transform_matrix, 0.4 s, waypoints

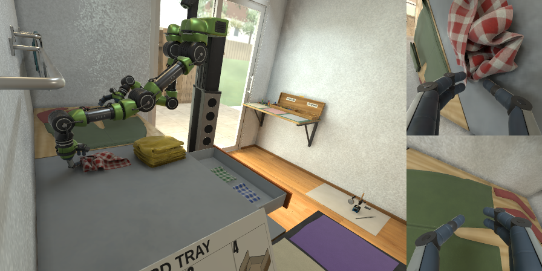R 550 -132 976, 82 0 -57, 33 -82 47, 32, tips 0 -25 146, 12 24 147, -12 24 147. L 633 375 865, -22 -65 -73, 24 69 -68, 30, tips 0 24 146, 12 -23 146, -12 -23 146. Base. Camera 473 1374 1382, -38 -85 -36, -92 36 12
right matrix: 0.470 0.326 0.820 0.550 0.576 -0.818 -0.005 -0.132 0.669 0.474 -0.572 0.976; gripper: 0.032; thumb: 0.000 -0.025 0.146; index: 0.012 0.024 0.147; middle: -0.012 0.024 0.147
left matrix: -0.946 0.237 -0.220 0.633 0.324 0.691 -0.646 0.375 -0.001 -0.682 -0.731 0.865; gripper: 0.030; thumb: 0.000 0.024 0.146; index: 0.012 -0.023 0.146; middle: -0.012 -0.023 0.146
base: 0.000 0.000 0.000

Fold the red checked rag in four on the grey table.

right matrix: 0.471 0.326 0.820 0.550 0.575 -0.818 -0.004 -0.132 0.669 0.474 -0.573 0.976
left matrix: -0.946 0.239 -0.219 0.618 0.324 0.691 -0.646 0.347 -0.003 -0.682 -0.731 0.861; thumb: 0.000 0.024 0.145
